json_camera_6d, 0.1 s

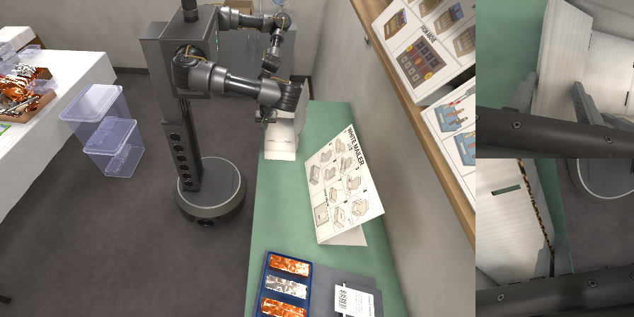R 153 -176 1399, 5 45 89, -99 -6 9, 2. L 222 -281 1449, 37 75 55, -17 64 -75, 51. Base. Camera 978, -2 -66 -75
{"right": {"position": [0.153, -0.176, 1.399], "rotation": [-0.097, 0.890, -0.446, -0.994, -0.064, 0.090], "gripper": 0.002}, "left": {"position": [0.222, -0.281, 1.449], "rotation": [0.913, -0.187, -0.362, -0.167, 0.637, -0.752], "gripper": 0.051}, "base": [0.000, 0.000, 0.000]}

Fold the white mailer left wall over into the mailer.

{"right": {"position": [0.154, -0.175, 1.399], "rotation": [-0.098, 0.889, -0.447, -0.994, -0.067, 0.085], "gripper": 0.000}, "left": {"position": [0.224, -0.274, 1.456], "rotation": [0.914, -0.184, -0.362, -0.141, 0.692, -0.708], "gripper": 0.047}, "base": [0.000, 0.000, 0.000]}
